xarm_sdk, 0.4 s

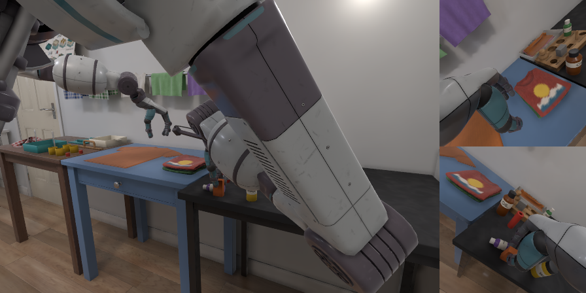R 524 23 837, 0 -1 -100, 99 17 0, 12, tips 21 42 153, 29 74 154, 6 75 154. L 633 433 956, 0 0 -100, -99 15 0, 60, tips 22 -18 153, 30 -98 154, 6 -98 154. Base. Camera -110 -418 1120, 81 55 -21, 56 -83 -1
right.set_servo_cartesian([524.0, 23.2, 837.1, 179.9, 0.5, 99.9])
right.set_gripper_position(89)
right.move_thumb(21.4, 41.9, 152.7)
right.move_index(29.2, 74.3, 154.3)
right.move_middle(5.5, 75.2, 154.3)
left.set_servo_cartesian([633.0, 432.6, 956.0, 179.8, -0.2, -98.7])
left.set_gripper_position(428)
left.move_thumb(21.6, -17.8, 153.2)
left.move_index(29.5, -98.0, 154.2)
left.move_middle(5.6, -98.5, 154.4)
base.move(0.0, 0.0, 0.0)

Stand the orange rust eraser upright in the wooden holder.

right.set_servo_cartesian([523.6, 23.0, 869.4, 179.9, 0.5, 99.9])
right.set_gripper_position(3)
right.move_thumb(22.7, 56.8, 147.7)
right.move_index(29.0, 62.6, 150.5)
right.move_middle(5.9, 70.3, 152.3)
left.set_gripper_position(432)
left.move_thumb(21.6, -17.6, 153.2)
left.move_index(29.5, -98.7, 154.1)
left.move_middle(5.6, -98.2, 154.4)
